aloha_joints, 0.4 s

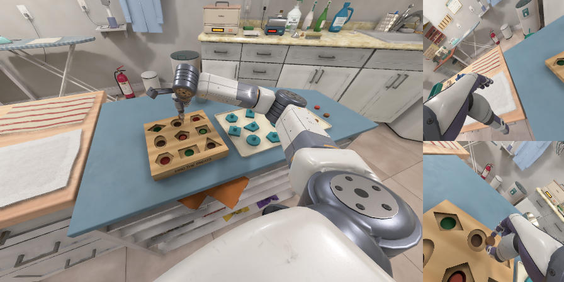R joints 77 45 -68 105 -132 88 -117, 614 -201 1021, 4 -1 -100, 99 -16 4, 10, tips 15 30 124, 15 66 125, 6 45 62, -10 42 56, -22 41 51. L joints 131 51 -94 104 -88 88 -127, 524 219 1253, 0 0 -100, -100 0 0, 96, tips 15 12 123, 21 -106 124, 4 -106 125, -13 -107 122, -28 -104 102. Torso joints 680. Base. Camera 118 -42 1392, 58 -37 -73, -53 -84 0
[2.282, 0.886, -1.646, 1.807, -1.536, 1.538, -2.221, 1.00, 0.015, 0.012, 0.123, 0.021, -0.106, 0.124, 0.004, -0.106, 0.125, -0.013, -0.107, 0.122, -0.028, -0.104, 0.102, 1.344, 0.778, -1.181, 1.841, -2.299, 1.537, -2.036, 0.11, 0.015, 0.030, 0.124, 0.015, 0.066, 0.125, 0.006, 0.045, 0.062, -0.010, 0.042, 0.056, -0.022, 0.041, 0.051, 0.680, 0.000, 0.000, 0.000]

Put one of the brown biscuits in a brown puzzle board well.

[2.282, 0.887, -1.646, 1.808, -1.536, 1.537, -2.221, 1.00, 0.015, 0.012, 0.123, 0.021, -0.106, 0.124, 0.004, -0.106, 0.125, -0.013, -0.107, 0.122, -0.028, -0.104, 0.102, 1.329, 0.724, -1.207, 1.818, -2.335, 1.525, -2.010, 0.00, 0.016, 0.039, 0.122, 0.016, 0.057, 0.123, 0.006, 0.044, 0.063, -0.010, 0.042, 0.056, -0.021, 0.041, 0.051, 0.680, 0.000, 0.000, 0.000]
